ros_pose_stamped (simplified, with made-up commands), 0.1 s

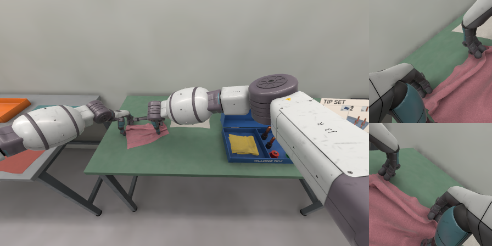R 799 161 22, -1 0 -100, 99 11 -1, 48, tips 22 27 154, 30 94 154, 6 97 154. L 803 357 20, 1 1 -100, -99 14 -1, 70, tips 21 -13 153, 30 -104 154, 6 -103 154. Base. Head 0 44. Camera 197 0 645, 72 0 -69, 0 -100 0
right_pose: {position: {x: 0.7991, y: 0.1605, z: 0.0216}, orientation: {x: -0.666, y: -0.746, z: 0.003, w: 0.002}}
right_gripper: {position: 0.0483}
right_thumb: {thumb_x: 0.0215, thumb_y: 0.0268, thumb_z: 0.1535}
right_index: {index_x: 0.0296, index_y: 0.0939, index_z: 0.1542}
right_middle: {middle_x: 0.0059, middle_y: 0.0972, middle_z: 0.1544}
left_pose: {position: {x: 0.8033, y: 0.3569, z: 0.0201}, orientation: {x: -0.657, y: 0.754, z: 0.001, w: 0.005}}
left_gripper: {position: 0.0703}
left_thumb: {thumb_x: 0.0214, thumb_y: -0.0127, thumb_z: 0.1532}
left_index: {index_x: 0.0298, index_y: -0.1035, index_z: 0.1541}
left_middle: {middle_x: 0.0056, middle_y: -0.1034, middle_z: 0.1544}
base: {forward: 0.0000, left: 0.0000, turn_left: 0.000}
head: {pan: 0.000, tilt: 0.767}

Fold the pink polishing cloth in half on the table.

right_pose: {position: {x: 0.7990, y: 0.1616, z: 0.0316}, orientation: {x: -0.665, y: -0.746, z: 0.005, w: 0.004}}
right_gripper: {position: 0.0491}
right_thumb: {thumb_x: 0.0216, thumb_y: 0.0269, thumb_z: 0.1531}
right_index: {index_x: 0.0297, index_y: 0.0950, index_z: 0.1540}
right_middle: {middle_x: 0.0059, middle_y: 0.0985, middle_z: 0.1547}
left_pose: {position: {x: 0.8036, y: 0.3565, z: 0.0173}, orientation: {x: -0.657, y: 0.754, z: 0.002, w: 0.004}}
left_gripper: {position: 0.0699}
left_thumb: {thumb_x: 0.0216, thumb_y: -0.0127, thumb_z: 0.1527}
left_index: {index_x: 0.0298, index_y: -0.1041, index_z: 0.1539}
left_middle: {middle_x: 0.0050, middle_y: -0.1036, middle_z: 0.1552}
base: {forward: -0.0001, left: 0.0000, turn_left: 0.000}
